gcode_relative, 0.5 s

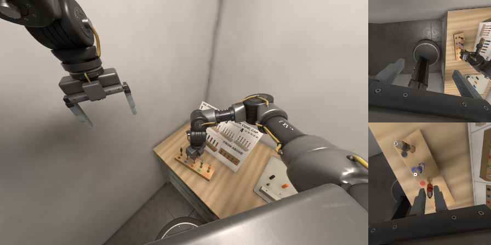R 462 -170 120, 0 0 -100, 45 -89 0, 19. L 430 119 543, -8 -2 -100, 25 -97 0, 110. Base. Camera 128 -20 786, 67 -17 -72, -24 -97 0

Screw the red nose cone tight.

T1 G91 G1 X0.3 Y0.0 Z-0.2 A0.0 B0.0 C55.8 S19.1
